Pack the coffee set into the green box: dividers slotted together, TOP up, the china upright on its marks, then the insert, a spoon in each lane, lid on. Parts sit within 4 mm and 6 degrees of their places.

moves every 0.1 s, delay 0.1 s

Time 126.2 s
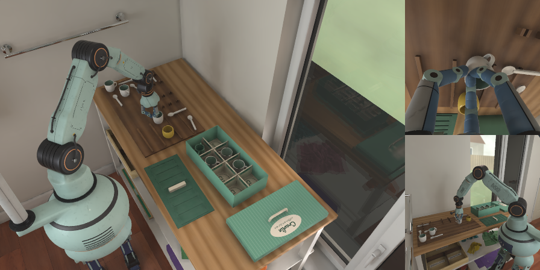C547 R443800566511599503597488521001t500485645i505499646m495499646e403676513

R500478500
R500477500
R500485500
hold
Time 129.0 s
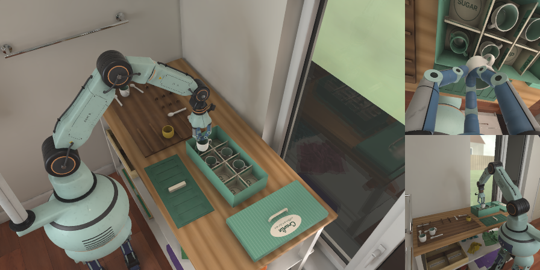C547 R506776501504599490533489406001t500485645i505499646m495499646e432668481

R535502465500523499500
R535502465500523500500
R534504466500522500500
R528510472499518499500
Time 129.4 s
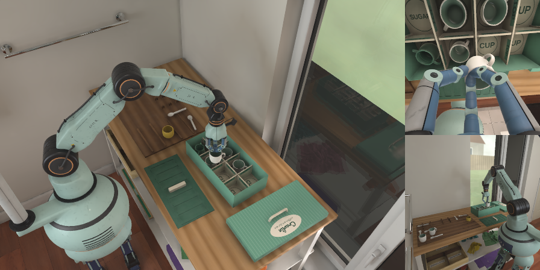C547 R521777485500599490498490401001t500485645i505499646m495499646e444675474

R520514480499513499500
R510513489500507499500
R503508497
R500503500
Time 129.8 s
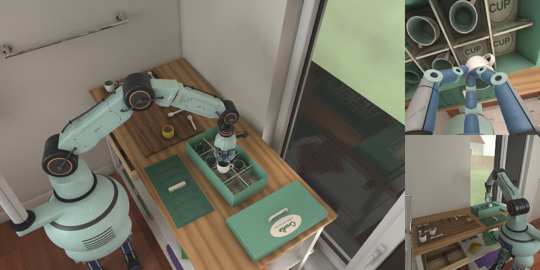C547 R528782477499599490482490402001t500485645i505499646m495499646e451683470

hold
hold
hold
R500511499502500500500
R500522498504500500500
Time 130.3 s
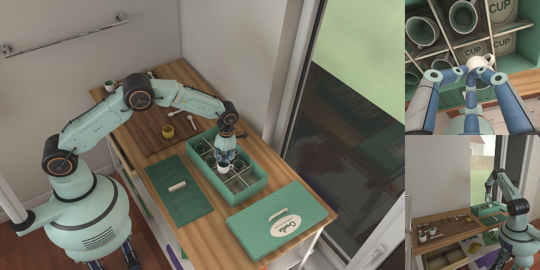C547 R528782477500599490482490402001t500485645i505499646m495499646e452683470

R500528497
R500528499
R499525501
R500519501
